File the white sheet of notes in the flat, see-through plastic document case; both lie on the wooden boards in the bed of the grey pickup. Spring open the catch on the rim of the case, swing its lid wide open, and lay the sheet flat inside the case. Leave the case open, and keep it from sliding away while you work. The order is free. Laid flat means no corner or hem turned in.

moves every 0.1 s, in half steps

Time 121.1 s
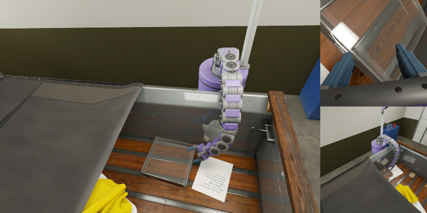C545 R520803423430569517454438563079e574701423

R499502478514470501497
R499502478514470501500
R498502476516470501497e498512504
R498504476516470501500
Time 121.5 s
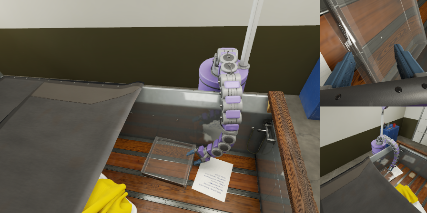C545 R520804418426567509442431543073e575703424

R497504478516470501500
R499502480516470501500
R499502480516470501495
R499504480518470501500
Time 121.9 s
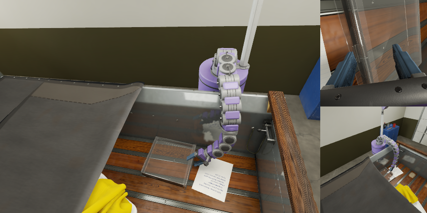C545 R520806413425566501436426520068e576705424

R499506478518470499500
R497510482514474499500
R495516490510478501500
R490528499506486500500
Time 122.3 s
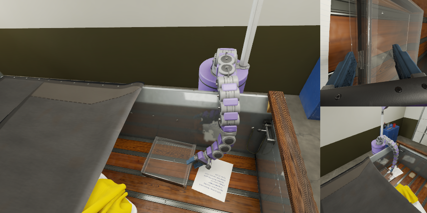C545 R519809409425566494434425500068e574708425

R484536505502496500497
R480530507500500500497
R479518509
R477508511
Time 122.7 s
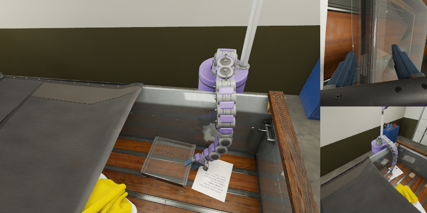C545 R515815411425566494434425499065e571715427

R477500511
R481488509
R488478505
R492472505498504506500
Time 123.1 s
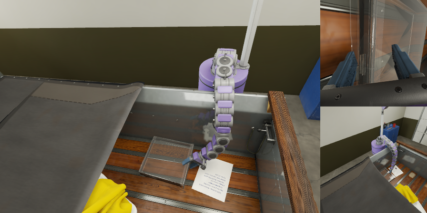C545 R512813412425566494434425500065e567713428

R493470508495506512500
R497468508495508514500
R497468508495508516500
R498472506495508516500
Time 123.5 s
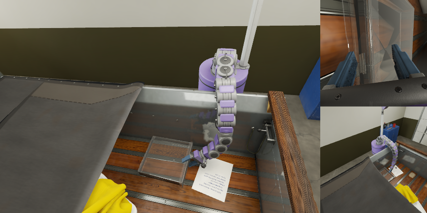C545 R511808413419559495441419506065e571712427

R500474506495508516500
R500472506495506518500
R500474506495506518500
R498476506495506516500
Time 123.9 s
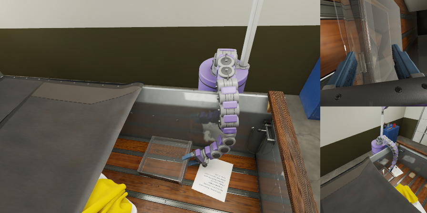C545 R510803414413549497452413512065e575714427

R498476506497506516500
hold
R502492502500500504500
hold
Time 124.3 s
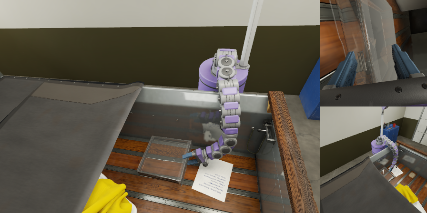C545 R510800414409542499458410514065e577716427

R500496502498500502492
R500496500
R498496500500500500500
R498496502500500500492
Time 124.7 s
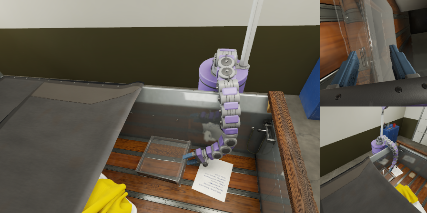C545 R510800414409542499458410514053e577716427

hold
R500496502500500500492
hold
R500496502500500500492
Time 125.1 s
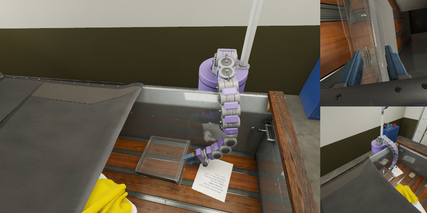C545 R510800414409542499458410515042e577716427

R502496502
R502496502500500500492
hold
R500496502500500500492
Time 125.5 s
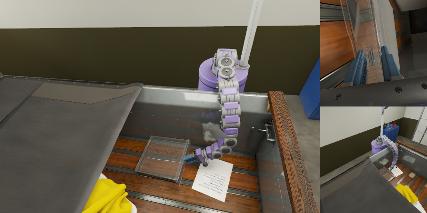C545 R510800414409542499458410514029e577716427

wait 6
R502494502
hold
hold
hold
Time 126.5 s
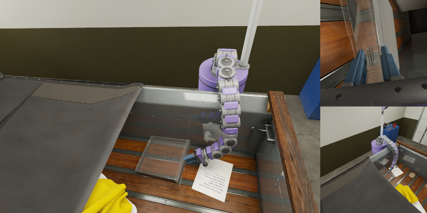C545 R510800414409542499458410514029e577716427

R514502493500496500490
R527506484500494500500
R531508480500492500500
R529508482500492498500
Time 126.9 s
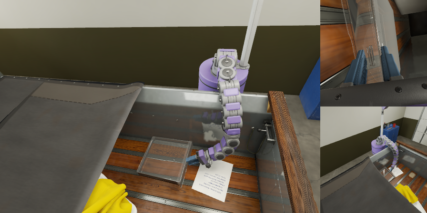C545 R515802411409541496459410514029e581718427

R529510484502492498500
R531514484500492496500
R529520488499492490500
R500496502500500500500
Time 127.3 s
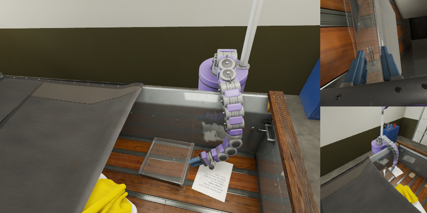C545 R518803409409541493459410512029e583720427

R500496500
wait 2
R502500502
R502498502
R500496502500500500500
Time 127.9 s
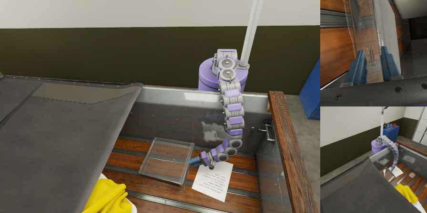C545 R518803408409540493459410512028e583720427

hold
R502498502
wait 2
R502492504498500496500
R502486504498500494500
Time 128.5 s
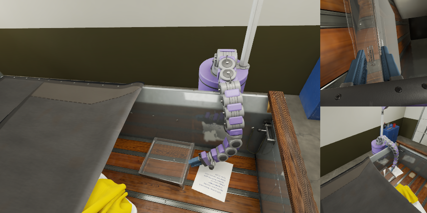C545 R518803408409541493458410512028e583719427

R502482500497500490500
R504488500495500488500
R504500504495500486500
R505516510497498482500
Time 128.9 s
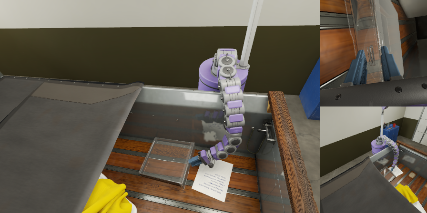C545 R518801408412548491452414515029e582713426

R509524509497498482500
R512524505497498482500
R514522499497498482490
R516520497497498482490
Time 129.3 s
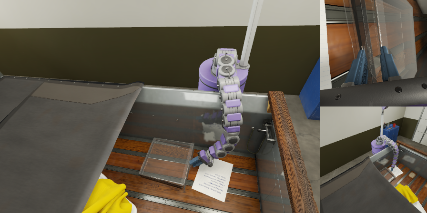C545 R521807409420558489441421516026e579711427

R512518495497496484490
R510516497497498484500
R508514499497498482500
R506510500497500484500
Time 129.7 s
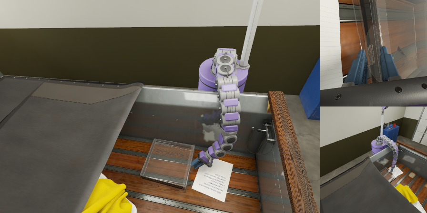C545 R523811408427567487431430518026e575709427

R504506502499498490500
hold
R500498502
hold
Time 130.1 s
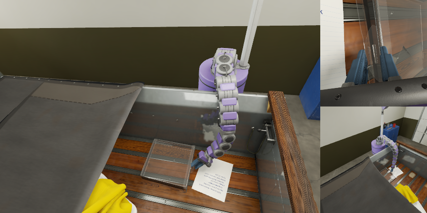C545 R524812408431570486428433519026e573709427

R500496502502500500514
hold
hold
R500498502500498500500
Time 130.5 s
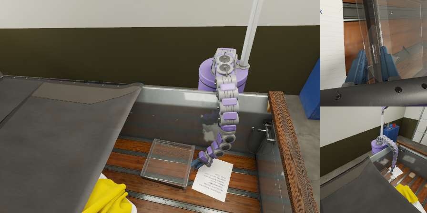C545 R524812408430571486428433519026e574709427

hold
hold
hold
hold
hold
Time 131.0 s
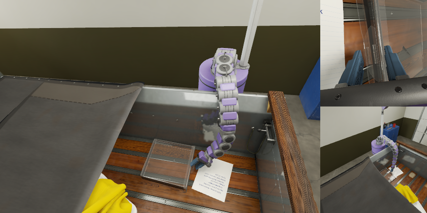C545 R524812408431571486428433518040e573709427

R494502506500502500500
R488506507500504500500
R486508507500506500500
R486508503500506500500
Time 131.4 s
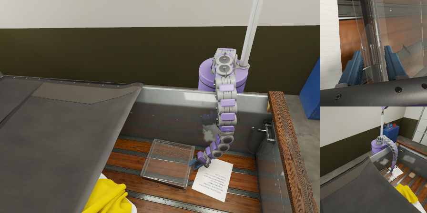C545 R521814409430571488429433520040e572710427

R486508503500504500500
R486510505500504500500
R490500505503504508500
R498490504507504516500
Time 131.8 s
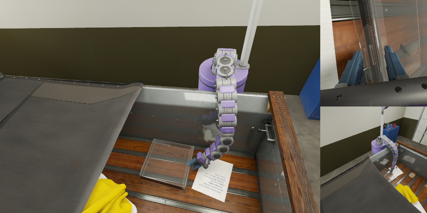C545 R519814409426567492433428521040e572713427

R502474502509504521500
R504462502511502523500
R500452504511504523500
R498442504509504523500
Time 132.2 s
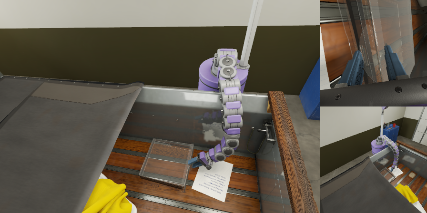C545 R519806410416554499447417517040e579715425

R496432504509504523500
R492424505509504523500
R488418507509504523500
R484414507509504521500
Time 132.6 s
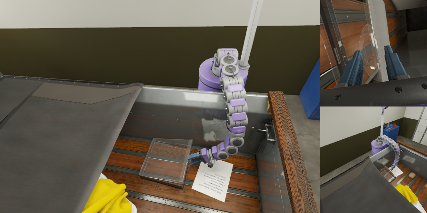C545 R517790411408540504461409512040e584709423

R480410507507504520500
R475408508507504520500
R467406512507504516500
R461408514503502512500
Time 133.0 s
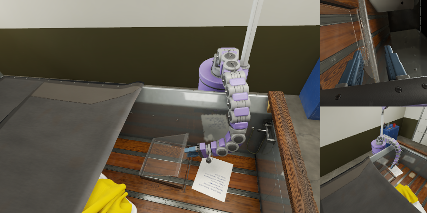C545 R510770412404528508473404508040e584698422

R455410515501500510500
R451414517503500508500
R445416519501502508500
R441420520502502506500
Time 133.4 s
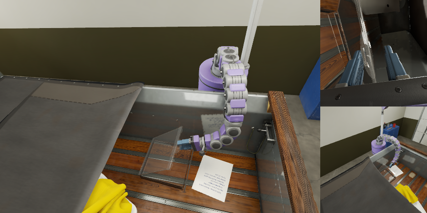C545 R499752415403522508478403507040e578683422

R434426522502500506500
R430432524
R428436525502500504500
R426440525502502504494
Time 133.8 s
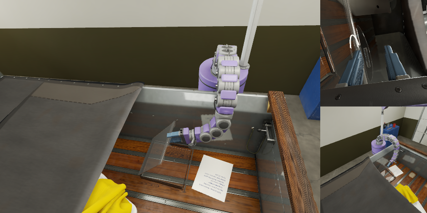C545 R484738421402520508481402505040e566671426

R424448523500500504500
R424456525500500504495
R424464527
R424466527
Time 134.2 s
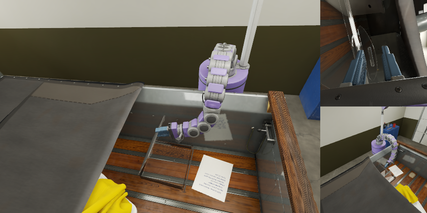C545 R469730425402518509482402506031e551664431

R426470525
R428472525500500502500
R430478524
R430482524
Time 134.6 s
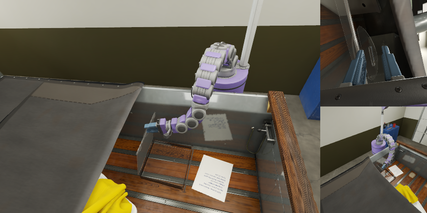C545 R451725430402517509483402505031e538661437

R432486524
R434490522
R439496520500498500500
R443498520
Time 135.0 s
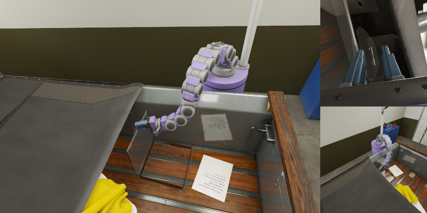C545 R436724435402517509483402505031e525661444

R444500522
R447502521
R467500512
hold
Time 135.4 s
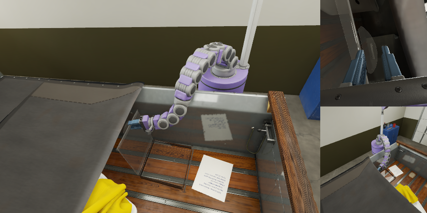C545 R427724438402517509483402505031e517663448

hold
hold
hold
R502498502
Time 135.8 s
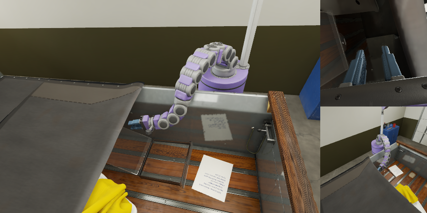C545 R427725438402517508483402505031e517663448

hold
R504500500
R504498500
hold
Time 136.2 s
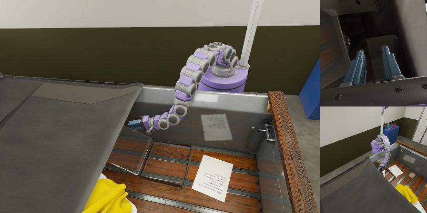C545 R428725437402517508483402505031e517663448

hold
hold
hold
hold
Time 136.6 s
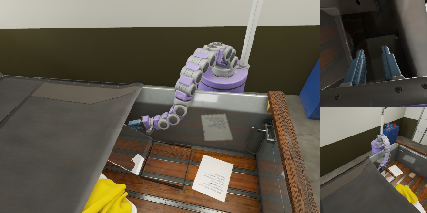C545 R428725437402517508483402505031e517663448

hold
hold
R545504493
R587514482500500500503
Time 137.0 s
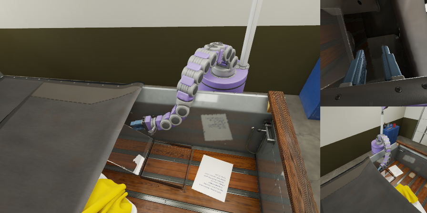C545 R431726437402518508483402505031e520663447

R606520475496504498500
R604528479492508493500
R601536480489508491500
R599540480487510489500
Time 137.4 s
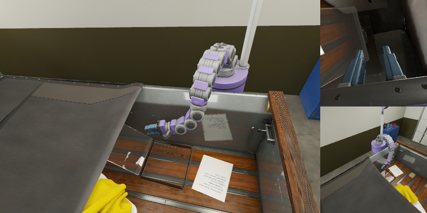C545 R455734431403523511479403512034e535664438

R598544478485512487500
R598548478481514485497
R597552480479516483500
R595554480479516483500
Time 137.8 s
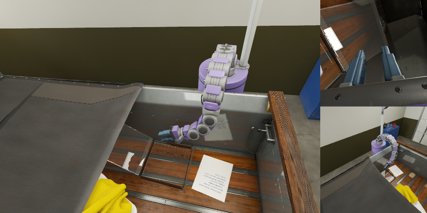C545 R476745426408536517470409528031e550666430

R595554482481514483500
R595552480481514483500
R593552480479516483500
R594552476477516482497
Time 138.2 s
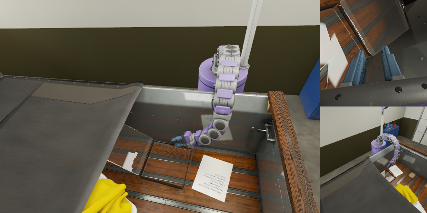C545 R496758421416550520463419545031e563670425

R592552476477514482500
R592554476479514481500
R590558476479514481500
R588558474477516481500
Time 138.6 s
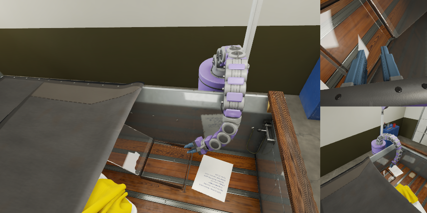C545 R515770416425564520459433562028e574674422

R584558471475516480500
R582558467475516478500
R580558467475516478500e519524485
R580558467475516478500
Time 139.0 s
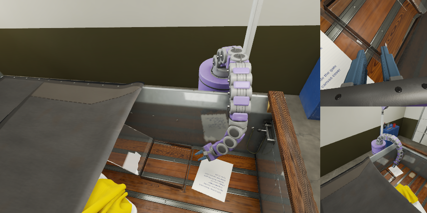C545 R532783408437576516459450577028e581679419

R584564467473518476500
R584562465473518478497
R580558465475518478500
R580558465475516478500
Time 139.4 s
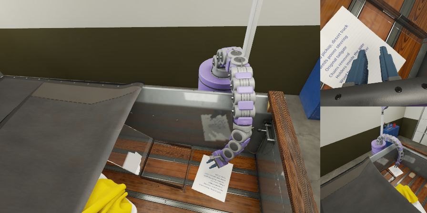C545 R550797400453588508465473590025e587685418

R578558467475516480500
R578558465473516478500
R579556463473516478500
R574550469475516480500
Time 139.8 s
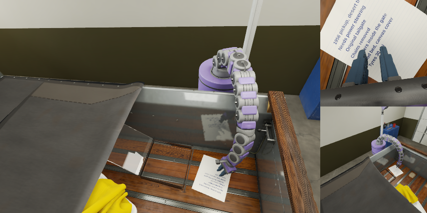C545 R567810391467594496474495596025e593694418

R547532483485510487500
R516510497
hold
hold
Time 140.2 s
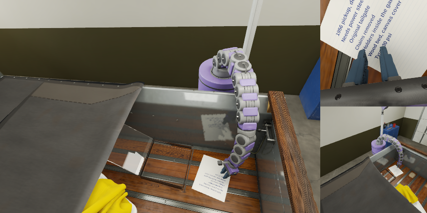C545 R571813390470595493477500597025e595698418

hold
hold
hold
R500496502
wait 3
R502510502
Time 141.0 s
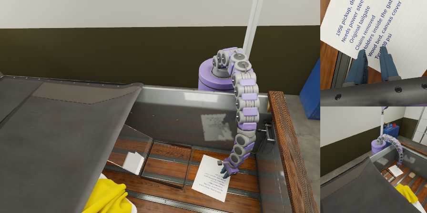C545 R571813390470595493477500597025e595698418

R502522504
R502528502
R502526500
R500528502
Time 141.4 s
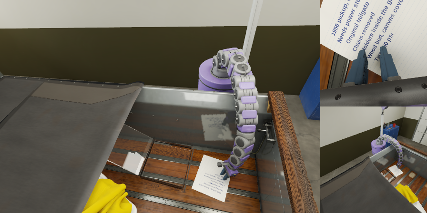C545 R571819390470595493477500597025e595704419

R500530504
R502528502
R504524500
R502514502
